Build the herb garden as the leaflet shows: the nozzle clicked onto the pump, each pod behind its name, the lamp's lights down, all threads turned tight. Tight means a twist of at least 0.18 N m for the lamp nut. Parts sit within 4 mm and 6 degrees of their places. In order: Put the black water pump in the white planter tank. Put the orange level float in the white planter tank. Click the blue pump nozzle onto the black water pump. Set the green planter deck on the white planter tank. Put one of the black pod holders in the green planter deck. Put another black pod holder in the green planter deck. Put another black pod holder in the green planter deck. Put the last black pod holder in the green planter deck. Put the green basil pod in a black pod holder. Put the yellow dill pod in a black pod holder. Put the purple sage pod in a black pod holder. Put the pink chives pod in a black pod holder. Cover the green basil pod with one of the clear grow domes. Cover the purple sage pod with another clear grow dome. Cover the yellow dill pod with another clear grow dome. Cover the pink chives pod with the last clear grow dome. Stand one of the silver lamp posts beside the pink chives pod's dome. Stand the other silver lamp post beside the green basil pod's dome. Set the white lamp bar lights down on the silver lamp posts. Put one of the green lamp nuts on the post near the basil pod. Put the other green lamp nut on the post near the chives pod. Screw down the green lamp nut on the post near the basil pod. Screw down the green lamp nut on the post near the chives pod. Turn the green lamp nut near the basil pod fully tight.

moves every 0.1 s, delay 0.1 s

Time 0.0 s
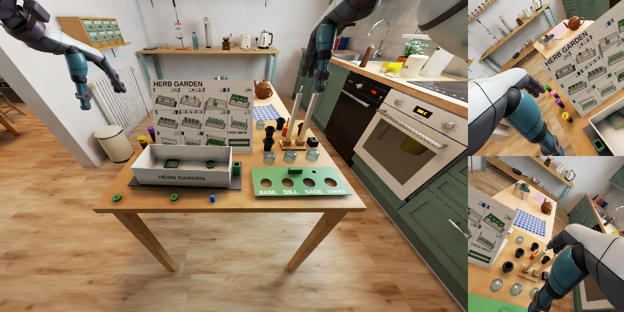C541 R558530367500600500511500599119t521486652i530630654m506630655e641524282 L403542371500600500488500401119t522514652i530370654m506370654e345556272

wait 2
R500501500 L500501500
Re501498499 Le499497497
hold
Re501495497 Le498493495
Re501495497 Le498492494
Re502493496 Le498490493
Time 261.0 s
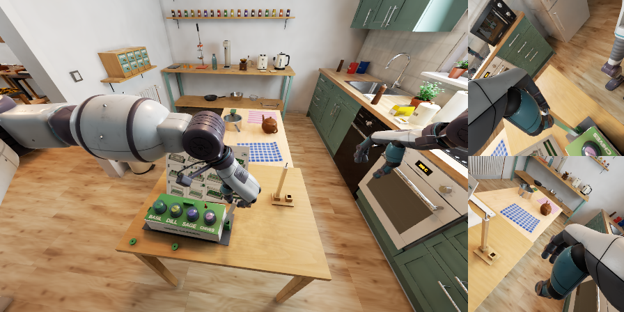C541 R618593344500600499493501600052t521521654i534594655m509594655e674543216 L505607320485596523407479529002t523458653i524428654m509444578e377542320

L500500500501495499500
L501500500501495499500
L501501500501495499500t503476491
L500501500501496498500
L500501499501496498500
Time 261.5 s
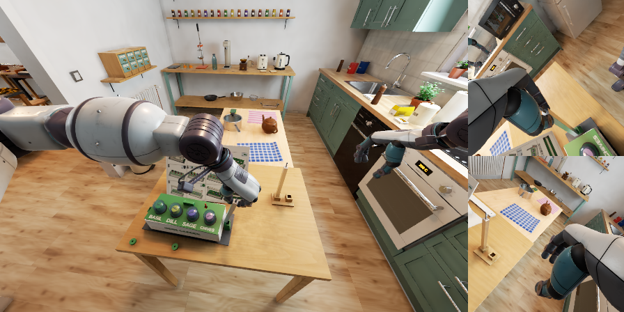C541 R618593344500600499493501600052t521521654i534594655m509594655e674543216 L505607320485596523404481519002t522458653i524428654m509444578e376543318

L499500499500496499500
L500500500500496499500
L500502501e499498499
L500503500
L500503500
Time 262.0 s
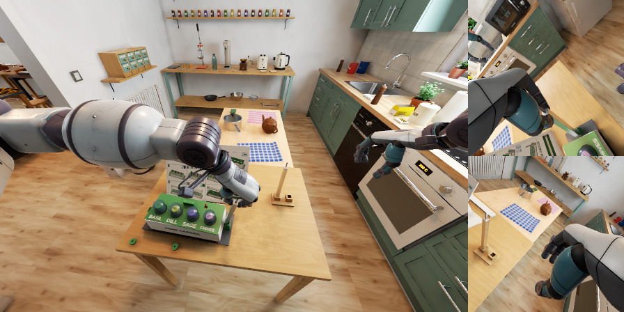C541 R618593344500600499493501600052t521521654i534594655m509594655e674543216 L505608320486596523403482514002t522458653i524428654m509444578e375543318

L500504499
L501503498
L503501496
L504500495
L503499496
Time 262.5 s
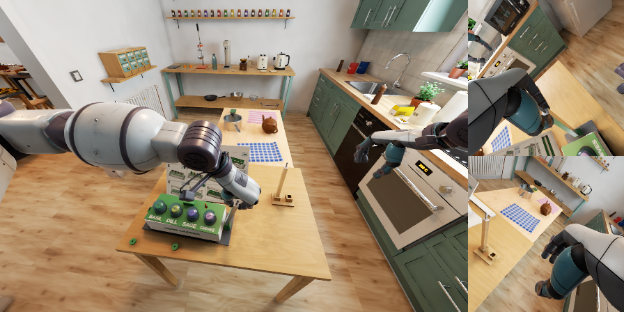C541 R618593344500600499493501600052t521521654i534594655m509594655e674543216 L506609318486596523403482514002t522458653i524428654m509444578e376543318

L497498504497500498500
L491497513493500495500
L485498520490500493500
L483499524489500492500
L482501526489500492500
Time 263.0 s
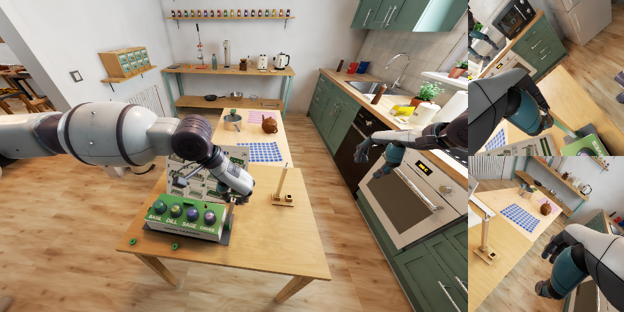C541 R618593344500600499493501600052t521521654i534594655m509594655e674543216 L501608325494599511402493516002t522458653i524428654m509444578e368546311

L484502525490500493500
L490502516493499496500
hold
L500499500500500500500
hold
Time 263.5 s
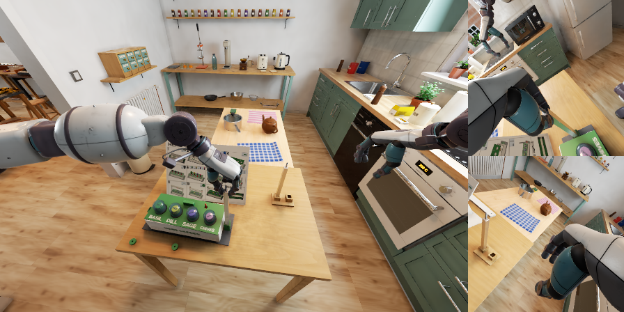C541 R618593344500600499493501600052t521521654i534594655m509594655e674543216 L497609331501600500401501516002t522458653i524428654m509444578e363549307

hold
L499507501e500499500
L498513501
L499517501
L500519500
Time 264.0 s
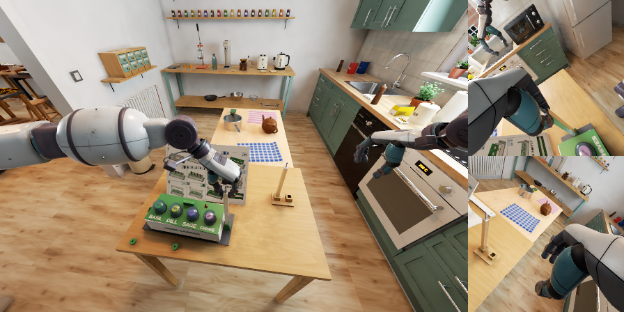C541 R618593344500600499493501600052t521521654i534594655m509594655e674543216 L496613331501600501401501516002t522458653i524428654m509444578e363551307

L500519500
L500516500
L500508500
hold
L500500500
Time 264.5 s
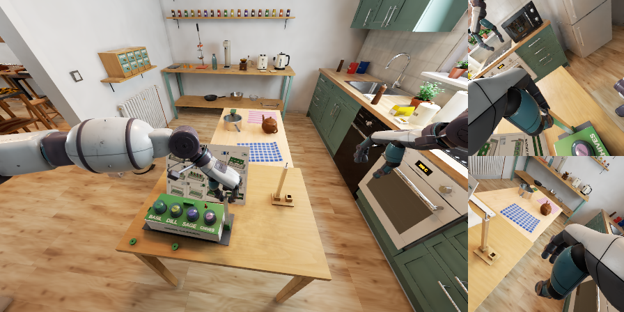C541 R618593344500600499493501600052t521521654i534594655m509594655e674543216 L496620331501600501401501516002t522458653i524428654m509444578e363554307

hold
Lt503481494i503518493
Lt501494498i501506498
Lt500501500i500499500
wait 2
Lt500501500i500500499
Lt500503500i499498500
Lt500507500i499492500m500502503
Lt500508500i499491500m500500505
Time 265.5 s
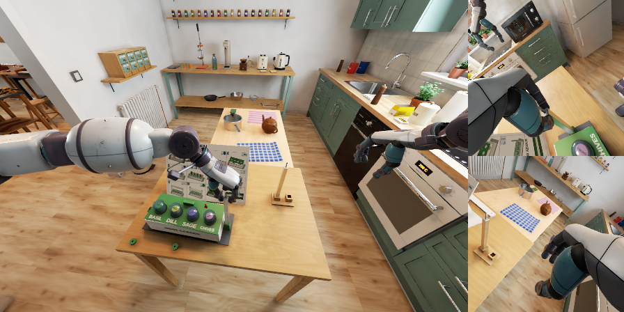C541 R618593344500600499493501600052t521521654i534594655m509594655e674543216 L496620332501600501401501516008t521462653i524424655m509444578e363554307

Lt500504500i499494500m500501510
Lm500499506
Lm500500503
Lm500500503
Lm500500503
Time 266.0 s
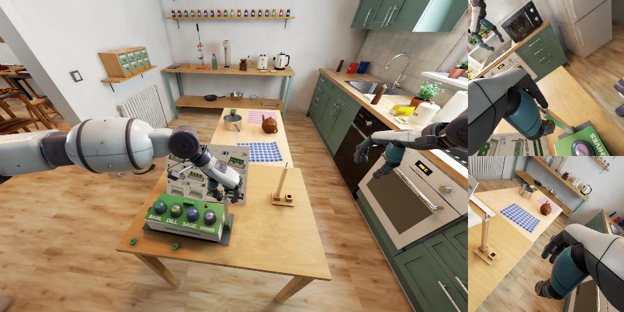C541 R618593344500600499493501600052t521521654i534594655m509594655e674543216 L496620332501600501401501516017t521467653i523417655m509445587e363554307

L500498500m500500503
L500490500m500500503
L500481500e499489501
L500473499m500500502e499485501
L501469500
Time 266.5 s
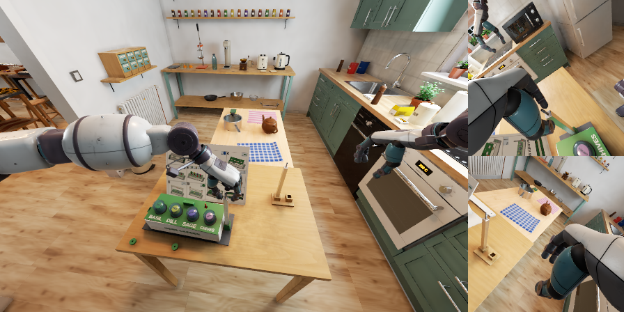C541 R618593344500600499493501600052t521521654i534594655m509594655e674543216 L496614331501600501401501516016t521467653i523417655m509445592e363550307

L505474503
L511485506
L523493513
L534496519
L542499523500499501500e538497532
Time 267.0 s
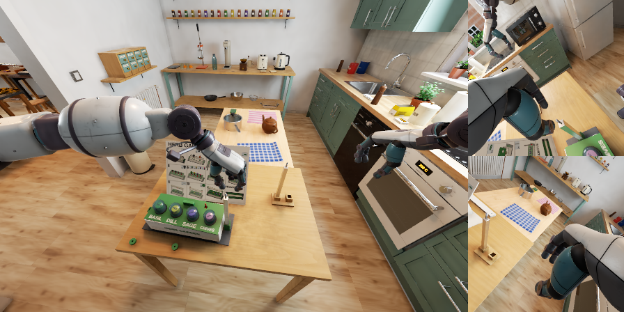C541 R618593344500600499493501600052t521521654i534594655m509594655e675543216 L503604335501600501401501516016t521467653i523417655m509445593e371547315

L545498525e542495532
L546497526e543496530
L545498526501499500500e543499528
L545496527e544498525
L545495528501499500500e544497522
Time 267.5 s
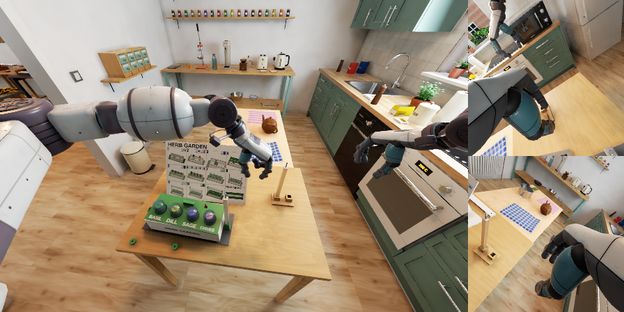C541 R618593344500600499493501600052t521521654i534594655m509594655e674543216 L524604347500600500401500515016t521467653i523417655m509445593e390546328

L545494528501498499500e544497520
L544495528e544498518
L543494528501499500500
L540492527
L533497522
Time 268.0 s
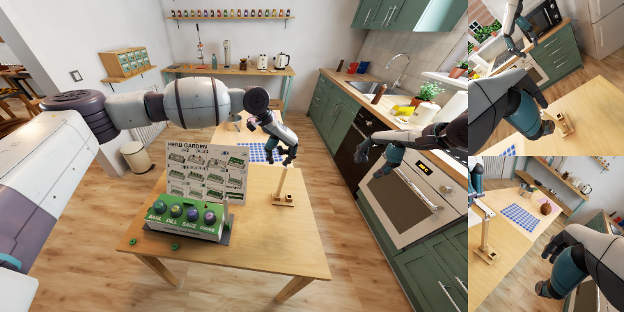C541 R618593344500600499493501600052t521521654i534594655m509594655e674542216 L550600363499600500401499513016t521467653i523417655m509445593e419545340

L524502517
L512507510e514502503
L504511504e504502501
L500508501
L499504500
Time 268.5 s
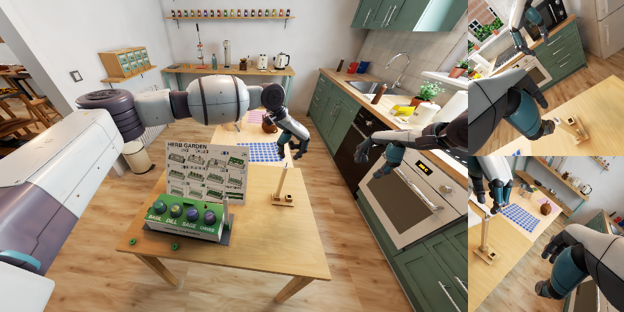C541 R618593344500600499493501600052t521521654i534594655m509594655e674543216 L559602369499600500401499512016t521467653i523417655m509445593e427546341

hold
hold
L500511500t500503500i500497500
L500521500
L499527500
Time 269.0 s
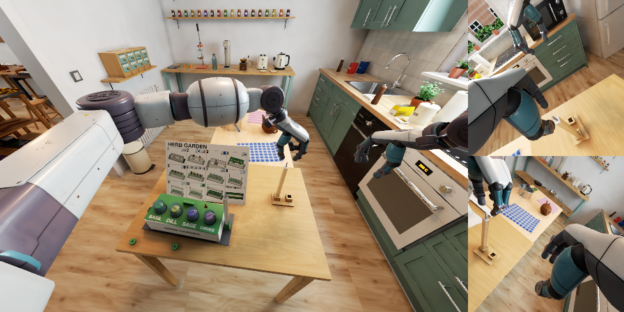C541 R618593344500600499493501600052t521521654i534594655m509594655e674543216 L559606369500600501401500512018t521469653i523415655m509445593e427549342

L499526500
L500524500e501510499
L501520500
L500511500
hold
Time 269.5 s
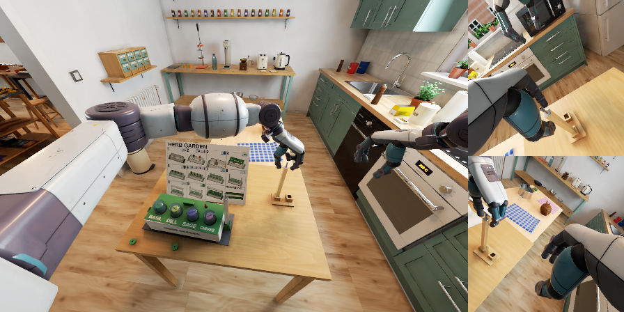C541 R618593344500600499493501600052t521521654i534594655m509594655e674543216 L559617370500600501401500512021t521470653i523414655m509445593e427554341

L500500500
hold
Lt500498500i500501500
Lt500495500i500504500
Li500504500
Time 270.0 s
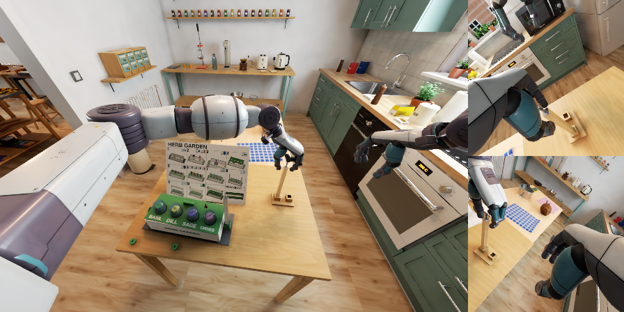C541 R618593344500600499493501600052t521521654i534594655m509594655e674543216 L559619370500600501401500512018t521468653i523415655m509445593e427555341

Lt500496500i500505500
Lt500497500i500505500
Lt500497500i501505500
Lt500497500i501505500
Lt500497500i501505500
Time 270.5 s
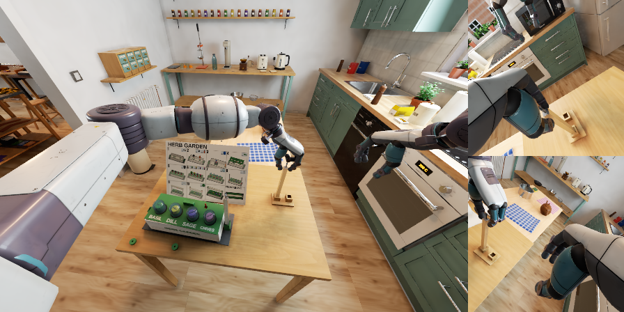C541 R618593344500600499493501600052t521521654i534594655m509594655e674543216 L559619369500600501401500512009t522463653i524423655m509445593e427555341

Lt500497500i500504500
Lt500497500i500505500
Lt500496500i501505500
Lt500496499i501505498
Lt501486496i502513495m500500497
